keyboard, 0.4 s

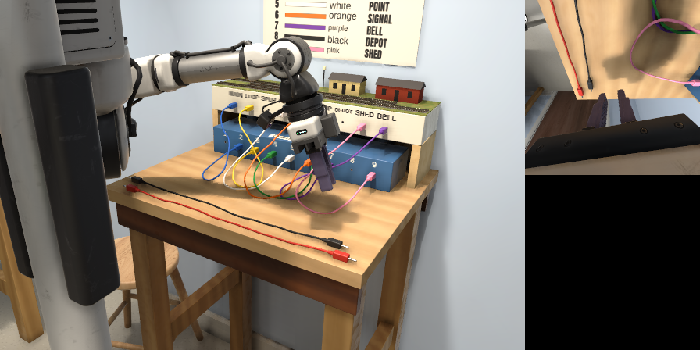R 117 315 733, 32 93 -15, 31 4 95, 20. Base. Camera 407, 0 38 92, 100 -1 0

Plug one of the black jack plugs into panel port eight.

> d5 f26 s52 i1 e13 l3
